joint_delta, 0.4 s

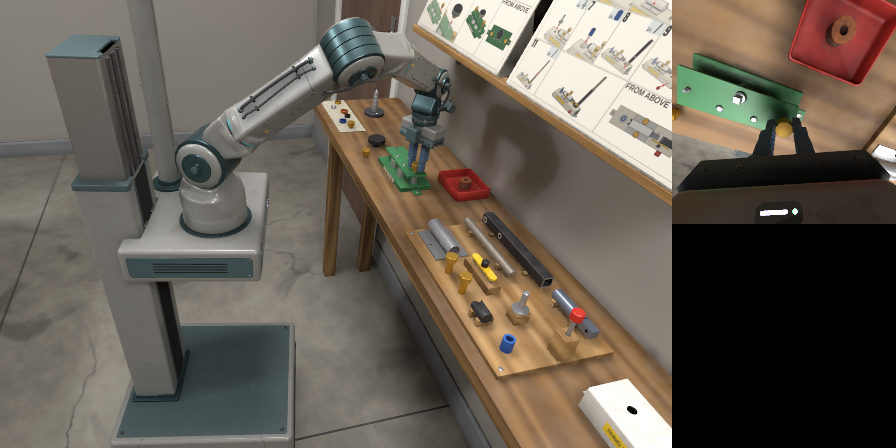R joints 18 47 58 95 -44 65 -165, 565 177 71, -1 -1 -100, 60 -80 1, 24. Torso joints 448. Base. Camera 248 -942 679, 8 81 -58, 100 -6 6

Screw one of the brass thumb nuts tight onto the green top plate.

R440446386501592451940490 B500500500
